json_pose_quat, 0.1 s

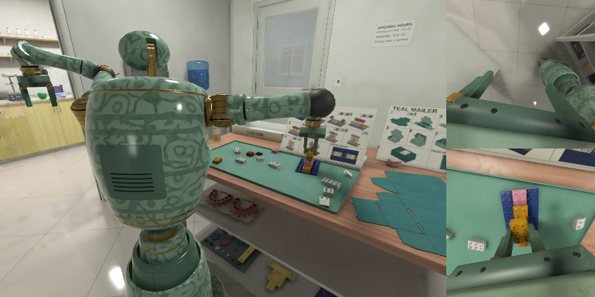R 320 -637 87, -1 -1 -100, -28 -96 1, 30. L 252 580 335, 0 0 -100, 0 -100 0, 110. Base. Camera -642 -295 453, 94 7 -34, 7 -100 -2
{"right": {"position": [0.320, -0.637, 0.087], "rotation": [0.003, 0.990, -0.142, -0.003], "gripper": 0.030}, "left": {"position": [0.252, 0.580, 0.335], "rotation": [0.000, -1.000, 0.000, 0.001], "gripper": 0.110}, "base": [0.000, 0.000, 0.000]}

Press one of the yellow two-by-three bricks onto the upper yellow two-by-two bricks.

{"right": {"position": [0.334, -0.646, 0.087], "rotation": [0.004, 0.980, -0.200, 0.001], "gripper": 0.000}, "left": {"position": [0.251, 0.580, 0.335]}}
